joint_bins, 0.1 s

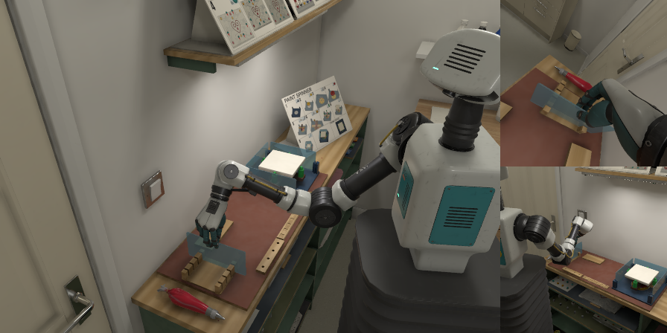R joints 35 1 82 40 -98 -58, 553 -124 115, 2 7 -100, 34 94 7, 0, tips 15 39 124, 24 53 126, 7 53 126, -10 40 62, -21 39 56. Torso joints 443. Base. Camera 331 759 970, 10 -84 -54, -99 -12 -1

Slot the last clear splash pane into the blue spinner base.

128 128 128 128 128 128 0 128 128 128 128 128 128 128 128 128 128 128 127 128 128 128 128 128 128 128
